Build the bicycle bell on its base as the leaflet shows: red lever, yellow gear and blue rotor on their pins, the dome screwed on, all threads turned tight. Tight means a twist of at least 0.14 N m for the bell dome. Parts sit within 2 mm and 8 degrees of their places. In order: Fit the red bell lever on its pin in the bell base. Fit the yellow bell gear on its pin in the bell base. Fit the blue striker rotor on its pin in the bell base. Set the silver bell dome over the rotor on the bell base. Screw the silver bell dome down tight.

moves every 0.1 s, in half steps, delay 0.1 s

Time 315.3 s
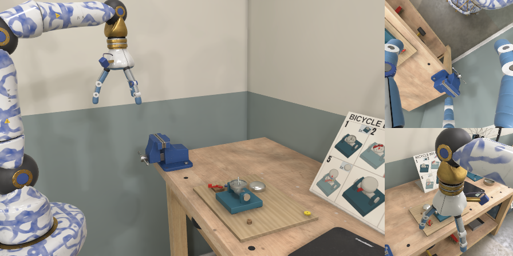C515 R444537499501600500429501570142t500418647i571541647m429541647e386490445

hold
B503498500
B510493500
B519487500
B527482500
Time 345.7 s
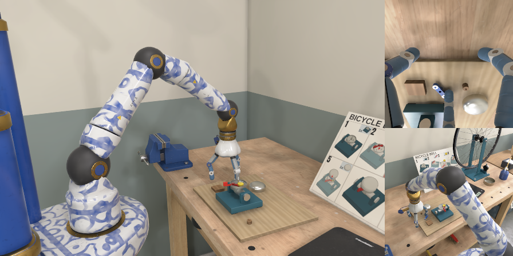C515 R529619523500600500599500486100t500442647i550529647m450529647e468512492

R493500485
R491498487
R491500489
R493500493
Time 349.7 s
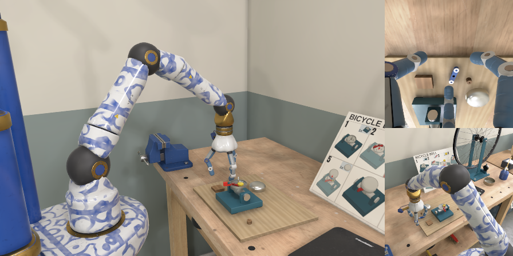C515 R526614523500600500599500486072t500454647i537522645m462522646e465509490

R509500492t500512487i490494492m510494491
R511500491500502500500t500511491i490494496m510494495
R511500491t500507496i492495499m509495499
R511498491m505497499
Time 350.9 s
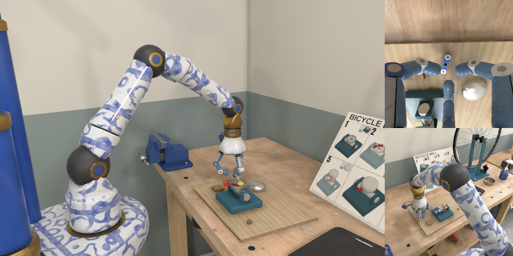C515 R532615518500600500599500483024t500478632i516509632m483510632e469511489

R499506498t500501501i502501501
R500506500
R500504500
hold
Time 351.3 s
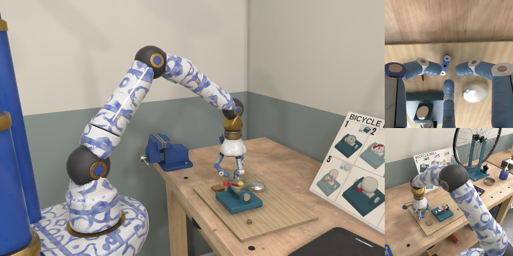C515 R532617518500600500599500483024t500479633i517510632m483510633e470511489

hold
R499504498500486500500
R498508497500472500500
R496512498500466500500
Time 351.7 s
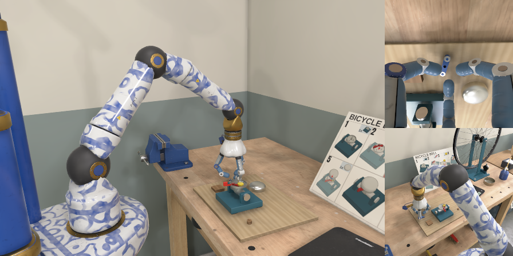C515 R532617518500600500599500487024t500480633i518510632m483510633e470511489

R496516500500466500500
R497520499500478500500
R499520498
R499516498
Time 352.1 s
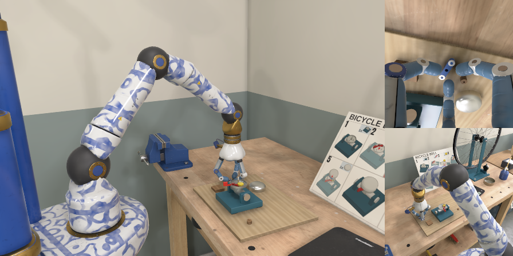C515 R532621517500600500600500509024t500480633i518510632m483510633e472512488

R500512500
hold
R500502500
Rt500503500i498499500m503499500
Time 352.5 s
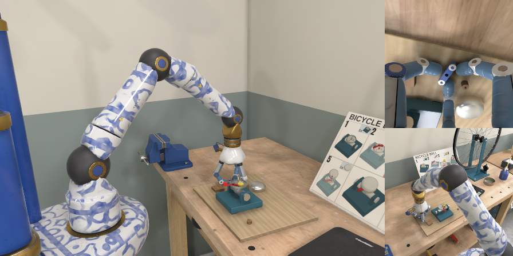C515 R532623517500600500600500509024t500480633i518510632m483510633e473513489

Rt500505500i496498500m504498500
Rt500505500
Rt500504500i496498500m504497500
Rt500499500i496497500m504497500
Ri496497500m500499500
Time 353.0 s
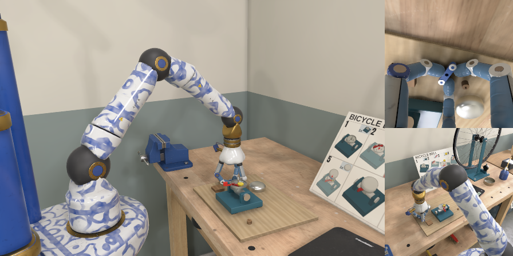C515 R532623517500600500600500509016t500484633i514509633m486508633e473513489

Ri496497500m499500500
Ri495497500m499501500
hold
Rt500502499i499499499m502499499
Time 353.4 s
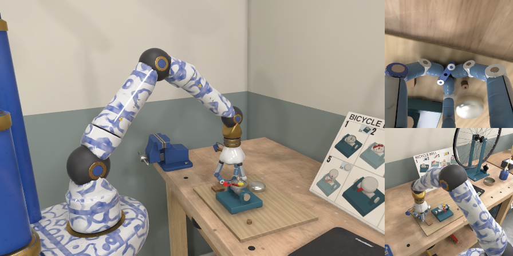C515 R532623517500600500600500509014t500482633i510506633m487507633e473513489

Rt500503498i499499498m503498498
R502496499m503498498
R502490499t500503499i498498498
R500484500m501499500
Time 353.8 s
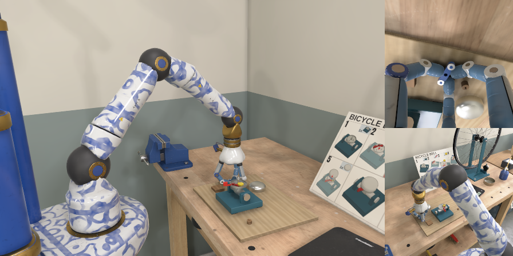C515 R532623517500600500600500509011t500483632i509506632m489507632e473513489

R500478500
R500472500
R500472500
R500482500
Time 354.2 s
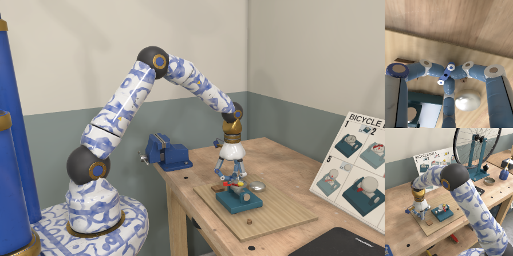C515 R532618517500600500600500509011t500484632i509506632m489507632e470510487

hold
R500500500
Ri499497499
R499498498
